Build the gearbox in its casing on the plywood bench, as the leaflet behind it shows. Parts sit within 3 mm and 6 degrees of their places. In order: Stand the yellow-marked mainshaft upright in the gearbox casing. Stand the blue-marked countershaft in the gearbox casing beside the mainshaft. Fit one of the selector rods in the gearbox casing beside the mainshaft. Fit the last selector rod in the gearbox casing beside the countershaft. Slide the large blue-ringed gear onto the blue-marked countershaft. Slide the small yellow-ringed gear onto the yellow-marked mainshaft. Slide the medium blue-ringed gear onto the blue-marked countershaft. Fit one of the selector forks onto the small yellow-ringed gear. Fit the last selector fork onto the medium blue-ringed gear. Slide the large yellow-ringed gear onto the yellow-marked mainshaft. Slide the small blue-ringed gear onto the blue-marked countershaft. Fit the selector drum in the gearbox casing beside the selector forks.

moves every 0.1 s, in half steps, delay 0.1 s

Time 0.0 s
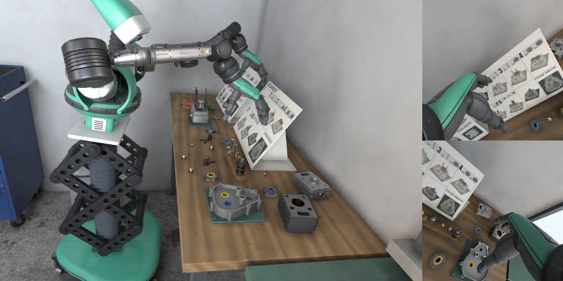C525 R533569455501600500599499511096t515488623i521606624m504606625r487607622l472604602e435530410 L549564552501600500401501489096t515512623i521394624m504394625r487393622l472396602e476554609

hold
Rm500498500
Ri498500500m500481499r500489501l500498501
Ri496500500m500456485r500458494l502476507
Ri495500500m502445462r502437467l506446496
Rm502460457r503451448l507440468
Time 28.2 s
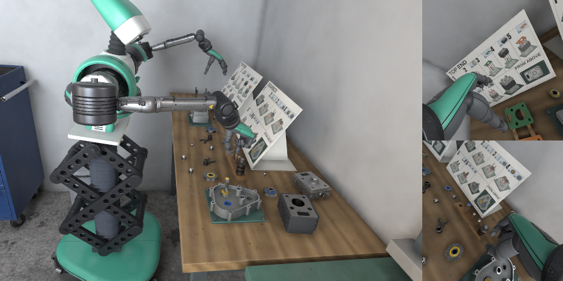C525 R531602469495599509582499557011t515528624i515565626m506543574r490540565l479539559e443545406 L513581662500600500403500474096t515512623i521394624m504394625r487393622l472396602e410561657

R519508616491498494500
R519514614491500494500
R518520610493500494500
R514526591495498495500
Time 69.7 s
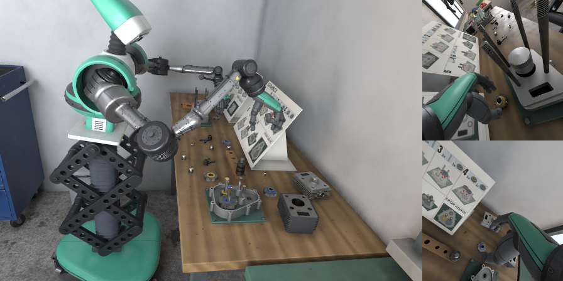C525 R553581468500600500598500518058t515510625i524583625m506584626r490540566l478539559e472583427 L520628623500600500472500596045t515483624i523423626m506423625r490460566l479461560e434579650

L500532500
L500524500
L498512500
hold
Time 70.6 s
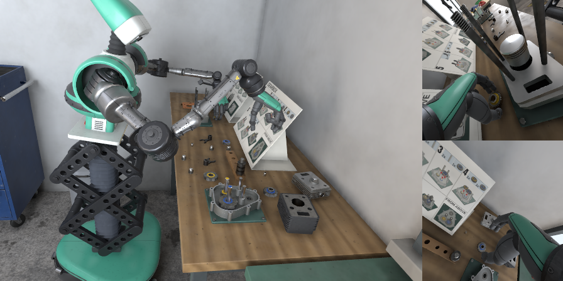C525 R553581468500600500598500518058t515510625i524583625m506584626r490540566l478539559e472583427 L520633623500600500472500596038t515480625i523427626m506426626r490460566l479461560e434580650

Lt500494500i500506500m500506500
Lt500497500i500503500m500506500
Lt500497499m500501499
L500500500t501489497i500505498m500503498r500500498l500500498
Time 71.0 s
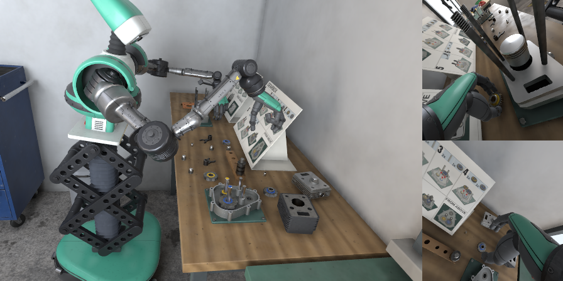C525 R553581468500600500598500518058t515510625i524583625m506584626r490540566l478539559e472583427 L520633623500600500472500596034t515479625i524430626m506429626r490460566l479461560e434580650

Lt501482495i499508498m500506497r500500497l500500497
L500492500t501481496i499509498m500508498r500500497l501500497
L500474500r500500497l501499497
L500452500t501483496i499510498r500500497
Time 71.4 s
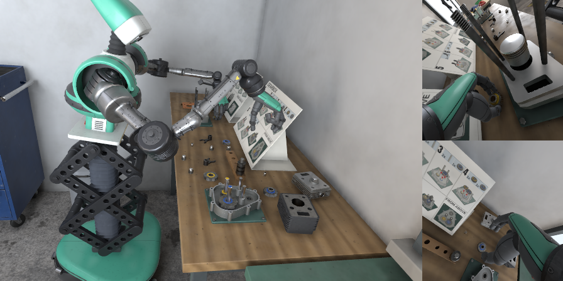C525 R553581468500600500598500518058t515510625i524583625m506584626r490540566l478539559e472583427 L520632623500600500472500596032t515476624i524430626m506429625r490460563l479461557e434580650

L500432500m500509497r500500497l500500498
L500418500r500500497l500500498
L500410500
L500412500r500499497l500499498
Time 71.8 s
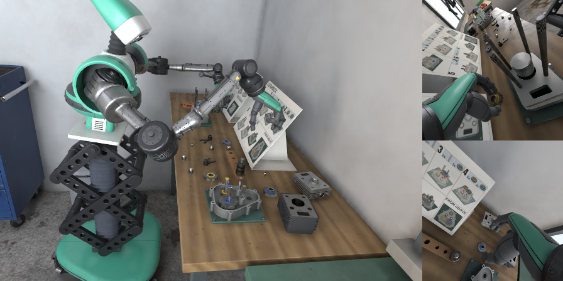C525 R553581468500600500598500518058t515510625i524583625m506584626r490540566l478539559e472583427 L520618623501600500472500596032t515476624i524430626m506429625r490460560l479460554e435576651

L500432500e510478500
L500456500
L500480500r500499499l500499498
hold
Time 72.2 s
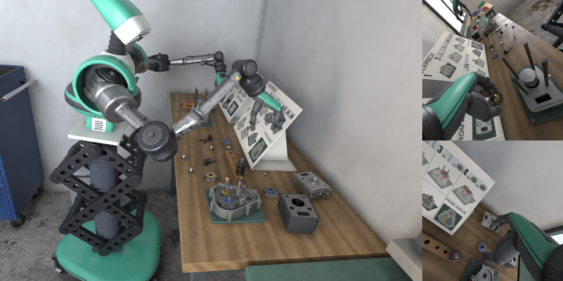C525 R553581468500600500598500518058t515510625i524583625m506584626r490540566l478539559e472583427 L520605624501600500472500596032t515476624i524430626m506429625r490459557l478459552e436573651

hold
Lt502483495r499499499
B500499498
L498498500 B500496491
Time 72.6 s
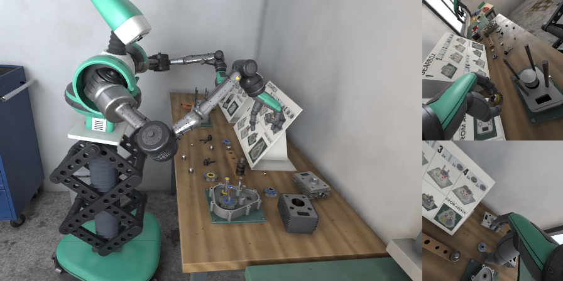C525 R553581467500600500598500517058t515510625i524583625m506584626r490540566l478539559e471583427 L520605623500600500472500596032t515477624i524430626m506429625r490458556l478458551e436573650

L498498500500502500500 B499490479
B498483467
B497477455
B496472445
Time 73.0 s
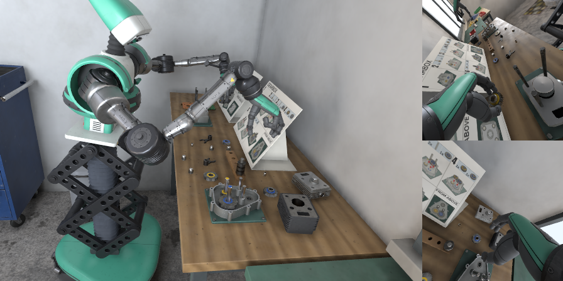C525 R547581448500600500600500509058t515510625i524583625m506584626r490540566l478539559e462583414 L528605607500600500482500598032t516477624i524430626m506429625r490458556l478458551e447573640

B495468436
B494465430
B494463425
B493461422
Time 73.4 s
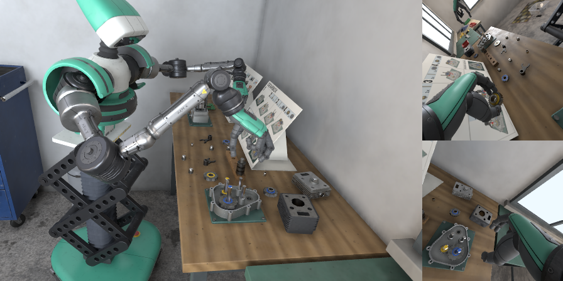C525 R527581406500600500599500488058t515510625i524583625m506584626r490540566l478539559e437583390 L540605564500600500502500600032t516477624i524430626m506429625r490458556l478458551e467573614

B493460420
B493461422
B494463425
L500498502 B495466431
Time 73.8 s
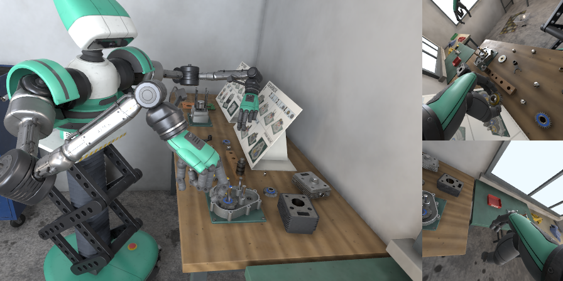C525 R493581363500600501594500466058t515510625i524583625m506584626r490540566l478539559e403583369 L543605515500600500525500597032t516477624i524430626m506429625r490458556l478458551e484573580

B496470438
B496474447
B497479457
B498484469
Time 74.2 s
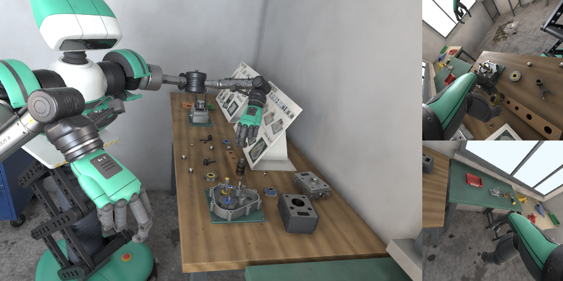C525 R465581339500600501587500451058t515510625i524583625m506584626r490540566l478539559e376583359 L538605480500600500540500592032t516477624i524430626m506429625r490458556l478458551e490573555

B499491482
hold
hold
hold
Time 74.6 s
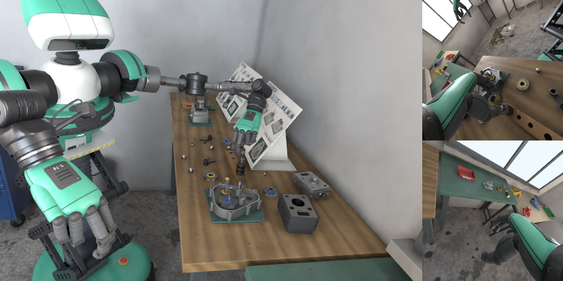C525 R459581335500600500586500449058t515510625i524583625m506584626r490540566l478539559e371583358 L537605474500600500543500590032t516477624i524430626m506429625r490458556l478458551e491573550

hold
hold
hold
Lt503483496i498510497r500499500
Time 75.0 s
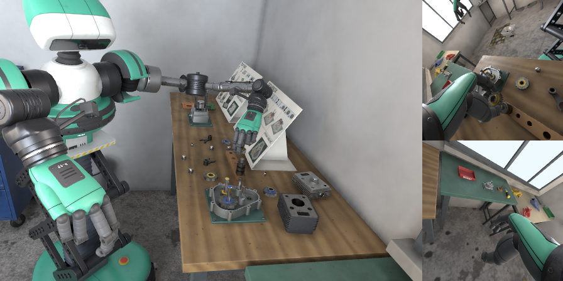C525 R459581335500600500586500449058t515510625i524583625m506584626r490540566l478539559e371583358 L537605474500600500543500590032t516477624i524430626m506429625r490458556l478458551e491573550

hold
hold
hold
L493490484
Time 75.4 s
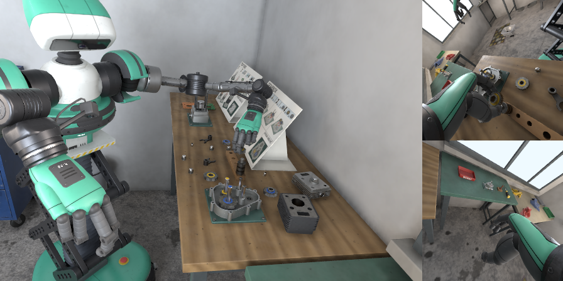C525 R459581335500600500586500449058t515510625i524583625m506584626r490540566l478539559e371583358 L537605474500600500543500590032t517477624i524430625m506430625r490457556l478458551e491573550

L489484467500498500500
L479486443500496500500t500483496i499510498m500507498
L474492421500494500500
L470500408500494500500
